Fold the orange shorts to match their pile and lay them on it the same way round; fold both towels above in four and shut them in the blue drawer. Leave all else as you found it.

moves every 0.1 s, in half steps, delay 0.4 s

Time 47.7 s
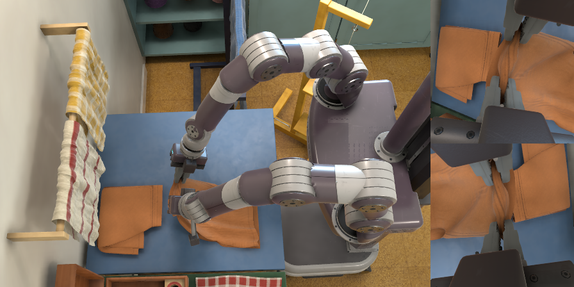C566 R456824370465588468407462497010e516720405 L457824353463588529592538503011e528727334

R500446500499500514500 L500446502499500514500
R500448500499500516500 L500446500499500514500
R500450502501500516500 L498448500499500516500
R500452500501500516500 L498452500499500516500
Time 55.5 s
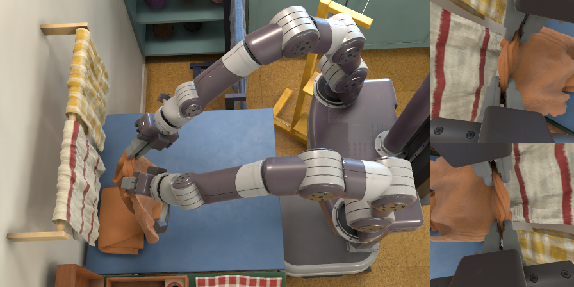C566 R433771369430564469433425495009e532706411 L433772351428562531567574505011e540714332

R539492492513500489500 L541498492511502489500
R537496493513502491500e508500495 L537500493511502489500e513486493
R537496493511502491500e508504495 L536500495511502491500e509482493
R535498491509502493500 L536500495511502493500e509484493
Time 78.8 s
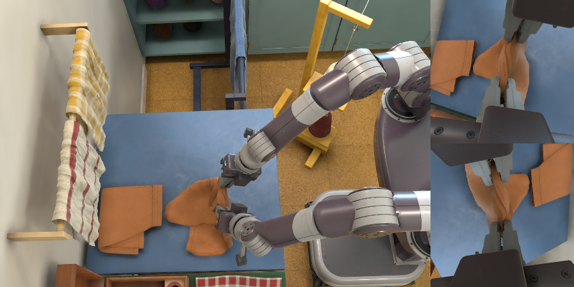C566 R490810362457590491410457497008e566718391 L489813345462577551590543502011e566727318

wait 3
R521516506496500498500 L520514504498500498500
R539534509494500499500 L539530509494498499500
R545540512494500499500 L547536510494498499500
R547538512494498497500 L547536510494498497500
R545540512493498495500 L545538512494498497500
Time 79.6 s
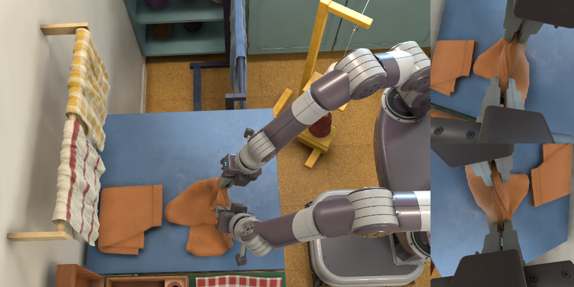C566 R490810362457590491410457497008e566718391 L489814345462577551590543502011e566727318

R543542510492498497500 L545538512494498497500
R545542512492498497500 L545538512494498497500
R545540514494498497500 L547536512492498497500
R545540514493498495500 L547536512491498495500
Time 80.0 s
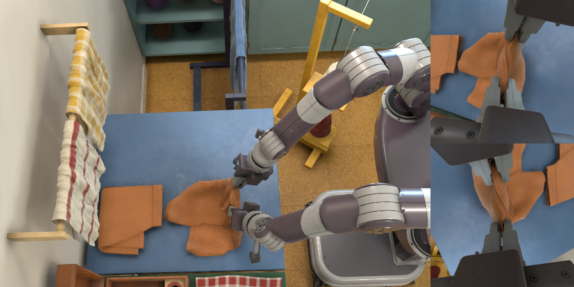C566 R500819364459590486409459498008e568718392 L498822347463580547591541501011e569727320

R545542514491498495500 L547536514493498495500
R547542514491496495500 L547538514493498495500
R545544514493496495500 L545536512492498497500
R543542512493498495500 L541534510492496497500
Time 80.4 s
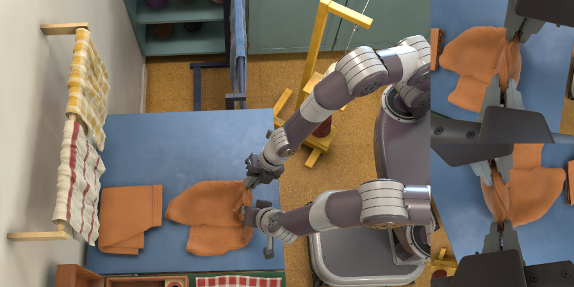C566 R508828367462590481408461499008e568719393 L508830349464584542592539501011e572729322

R541540510493498495500 L537532511494496497500
R535536509493496495500 L535530509496498496500
R533534507e509526509 L533528505496498496500
R529530507498496496500 L531526505498496496500
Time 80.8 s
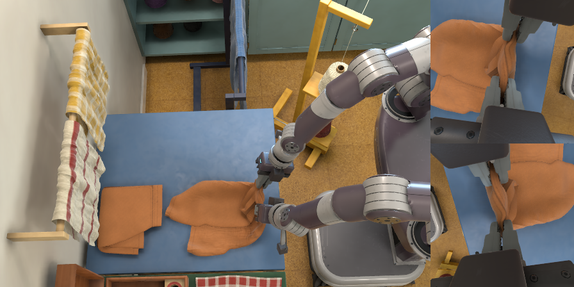C566 R517837370465590475407464499008e577730399 L517839352466587536593536501011e575731326

R529530505498496496500e502518504 L526526504498496496500
R524526504496498496500 L524524502498498496500
R520522502498498496500e496514502 L522522502498498496500
R512512501e492504499 L514512503498498498500
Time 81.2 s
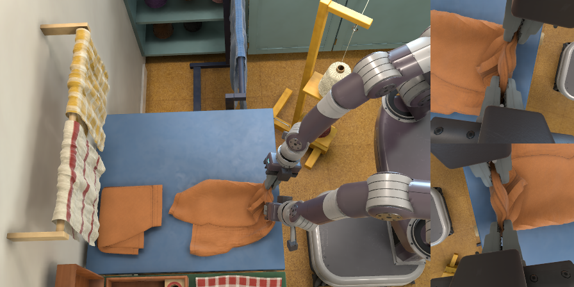C566 R524845371468590471406467499008e582738402 L524846354468589533594533502011e578735328

hold
hold
hold
hold
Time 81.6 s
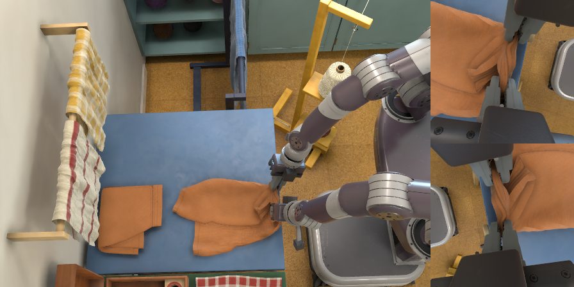C566 R528851372471590468405469497008e583742403 L529851354470590530595531503011e580738329

hold
R502500498 L502500498
hold
L502498498
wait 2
R502498500500500500524 L502498500500500500521
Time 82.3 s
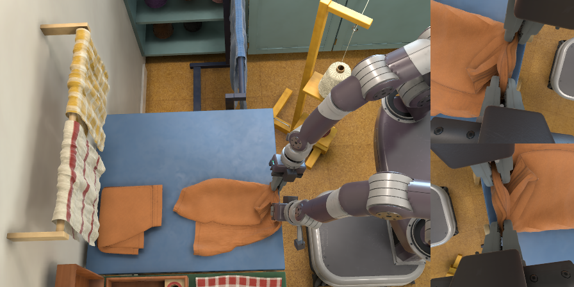C566 R528851372471590469405469497008e582742403 L529851354470590530595531503011e580739329

R502496500 L502496500
R504494502 L502494500
R504492502e494488499 L504492500e514500499
R506486503 L506486497
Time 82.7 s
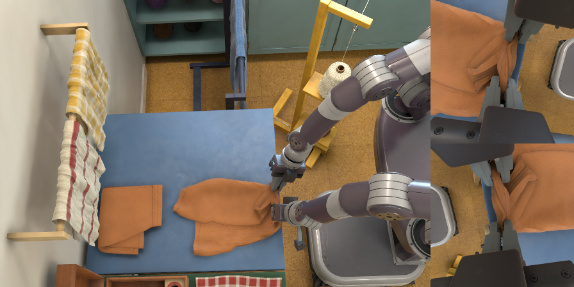C566 R528851372471590469405469497011e582742403 L529851354470590530595531503013e580739329

R509478505 L507478493
R511468509 L511468491
R511464513 L513464489
R510464517e503464510 L511464485e508482495
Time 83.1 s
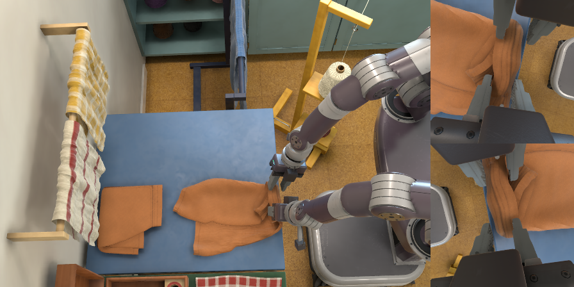C566 R529850372471591469405469497032e582741403 L529850354470591530595531503032e581738329

R506466520 L511466483
R504466522 L508466477
R504466526 L508466473
R507462532 L507462469
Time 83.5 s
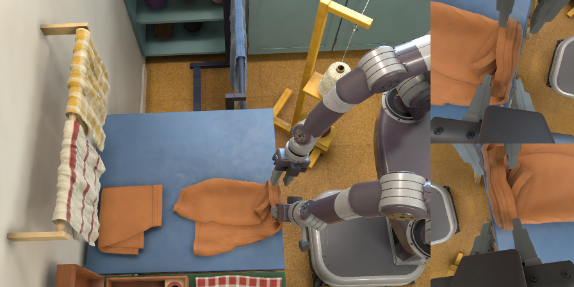C566 R531844374471590468405469497032e584735404 L531843352470590530595531503032e584733328

R507462534 L507462467
R505462538 L505462463
R503466538 L503464462
R502478524 L504478476
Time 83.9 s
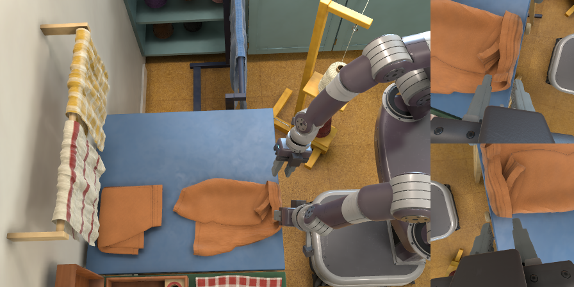C566 R531836380471590468405469497032e585728407 L533836346470590530595531503032e587727325

L501492492
hold
hold
hold
